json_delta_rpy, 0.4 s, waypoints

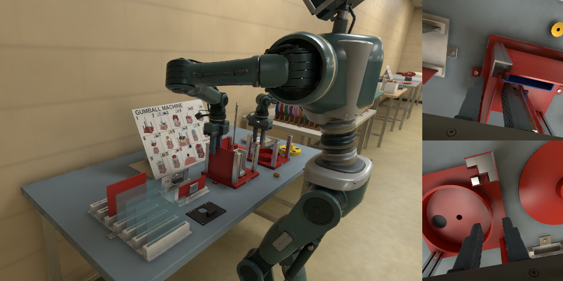R 396 -280 806, 1 0 -100, 100 0 1, 28. L 400 69 846, -2 0 -100, -1 -100 0, 26. Base. Camera -232 909 1255, 58 -74 -33, -77 -63 6

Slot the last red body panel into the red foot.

{"left": {"position": {"x": -0.2, "y": 6.7, "z": 31.3}, "rotation": {"roll": -0.1, "pitch": 0.1, "yaw": 0.0}}}
